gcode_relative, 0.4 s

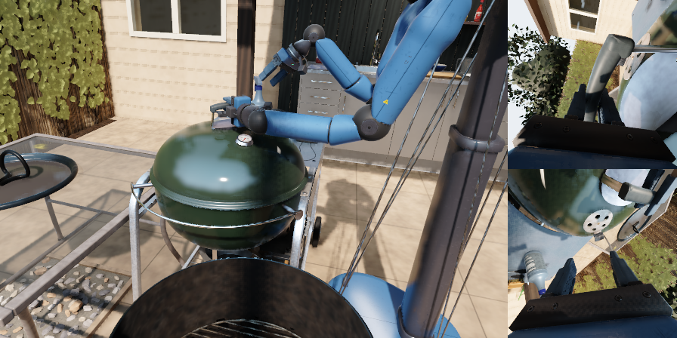R 560 -172 1158, 69 -1 -72, 42 82 39, 62. L 667 -14 1090, 70 -71 1, 0 0 -100, 24. Camera 281 1123 1392, 22 -88 -42, -97 -26 4

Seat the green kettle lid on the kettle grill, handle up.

T2 G91 G1 X0.8 Y0.2 Z6.0 A-0.1 B-0.1 C0.1 S0.2
